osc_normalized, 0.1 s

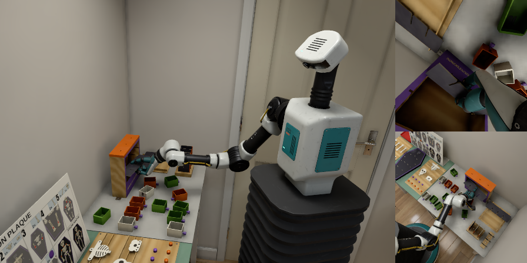R 588 -485 118, 96 -29 -3, -3 1 -100, 2, tips 14 36 124, 23 53 125, 6 53 124, -10 43 54, -22 42 51. Base. Camera 595 779 831, -23 -89 -39, -97 23 5

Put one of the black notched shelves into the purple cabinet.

[0.000, 0.000, 0.000, 0.000, 0.000, 0.000, 0.75, 0.000, -0.011, -0.002, 0.000, 0.010, 0.000, 0.000, 0.008, 0.003, 0.001, -0.007, 0.016, -0.002, -0.008, 0.008, 0.002, -0.001, 0.001]
